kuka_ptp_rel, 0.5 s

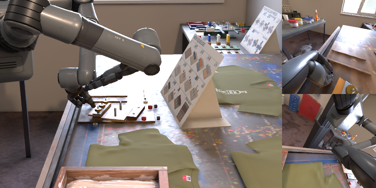R joints 64 117 -88 112 -41 84 55, 321 -350 191, -2 4 -100, -51 86 5, 28, tips 58 103 74, 33 143 96, 6 153 101, -22 145 97. L joints 97 21 -119 111 -107 89 55, 375 114 22, 64 5 -77, 27 -95 16, 2, tips 17 -33 123, 25 -58 125, 6 -44 69, -13 -40 61. Torso joints 694. Base. Camera -84 -1615 657, 35 88 -32, 93 -37 0

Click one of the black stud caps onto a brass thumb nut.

R: PTP_REL {A1 0.03, A2 -0.07, A3 0.04, A4 0.04, A5 -0.03, A6 -0.04, A7 0.14}
R: GRIP(28.7)
L: PTP_REL {A1 3.26, A2 9.23, A3 -0.23, A4 0.54, A5 7.45, A6 -1.51, A7 -20.74}
L: GRIP(0.0)
L: SET_thumb({thumb_x 1.0, thumb_y 2.4, thumb_z 1.3})
L: SET_index({index_x 0.9, index_y -2.6, index_z 1.3})
L: SET_middle({middle_x 0.0, middle_y -0.1, middle_z -0.5})
L: SET_ring({ring_x -0.1, ring_y -1.2, ring_z -0.2})
